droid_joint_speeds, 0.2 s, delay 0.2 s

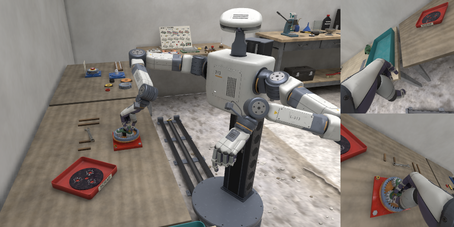R joints 98 51 -110 117 -122 96 -54, 512 -279 84, 1 1 -100, 53 -85 -1, 0, tips 14 36 123, 17 57 125, 7 44 67, -10 41 60, -21 40 54. L joints 63 71 -55 126 64 -75 42, 494 277 162, 0 0 -100, -99 17 0, 32, tips 15 -14 124, 15 -79 126, 6 -43 74, -9 -40 66, -21 -39 60. Torso joints 613. Base. Camera 1109 682 705, -61 -67 -44, -74 67 -1

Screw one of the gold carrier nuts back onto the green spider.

[0.32, -0.49, -0.53, -0.89, 1.42, 0.00, 1.52, 1.00, 0.005, 0.002, 0.001, 0.000, 0.000, 0.000, 0.000, 0.000, 0.000, 0.000, 0.000, 0.000, 0.000, 0.000, 0.000, 0.02, -0.01, 0.01, 0.00, 0.01, -0.02, 0.00, 0.67, 0.000, 0.000, 0.000, 0.000, 0.000, 0.000, 0.000, 0.000, 0.000, 0.000, 0.000, 0.000, 0.000, 0.000, 0.000, -0.005, 0.000, 0.000, 0.00]
